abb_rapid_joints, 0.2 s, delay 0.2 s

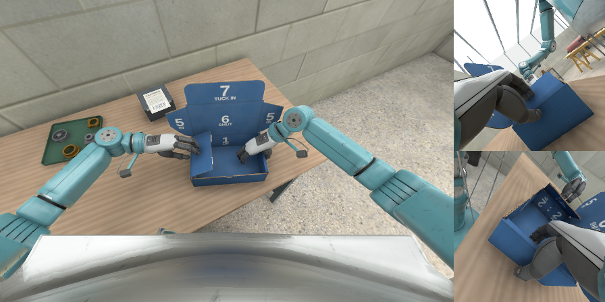R joints 38 28 -50 88 71 -71 -59, 415 -99 18, 1 -4 -100, -9 100 -4, 61, tips 15 9 124, 21 86 125, 5 84 125. L joints 18 37 -29 89 119 -62 -91, 397 117 91, 6 -67 -74, -7 74 -67, 31, tips 15 -23 124, 21 -70 125, 4 -68 124. Torso joints 355. Base. Head 0 60. Camera 117 0 594, 50 0 -87, 0 -100 0
T_ROB_R: MoveAbsJ [37.7,28.3,-49.7,88.5,70.9,-71.3,-58.6], vmax, fine, tool0;
T_ROB_R: g_MoveTo 60.7;
T_ROB_R: Set_thumb [15.3,9.3,124.0];
T_ROB_R: Set_index [21.2,85.9,124.9];
T_ROB_R: Set_middle [4.6,83.9,124.9];
T_ROB_L: MoveAbsJ [18.1,36.8,-28.7,88.6,119.1,-62.3,-90.9], vmax, fine, tool0;
T_ROB_L: g_MoveTo 31.0;
T_ROB_L: Set_thumb [15.4,-23.0,124.5];
T_ROB_L: Set_index [21.1,-70.2,125.3];
T_ROB_L: Set_middle [4.4,-68.0,124.2];
Set_torso [355.1];
Set_base [0.0,0.0,0.0];
Set_head [0.1,60.0];

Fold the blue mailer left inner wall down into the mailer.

T_ROB_R: MoveAbsJ [37.8,27.7,-50.8,87.3,69.4,-71.4,-58.1], vmax, fine, tool0;
T_ROB_R: g_MoveTo 63.7;
T_ROB_R: Set_thumb [15.4,9.3,124.0];
T_ROB_R: Set_index [21.0,88.4,125.9];
T_ROB_R: Set_middle [3.7,87.2,126.6];
T_ROB_L: MoveAbsJ [23.6,40.1,-36.1,95.4,106.1,-56.8,-76.0], vmax, fine, tool0;
T_ROB_L: g_MoveTo 32.7;
T_ROB_L: Set_thumb [15.6,-22.9,124.5];
T_ROB_L: Set_index [21.1,-70.5,125.4];
T_ROB_L: Set_middle [4.3,-71.3,125.8];
Set_base [-0.1,0.0,0.0];
Set_head [-0.1,60.0];
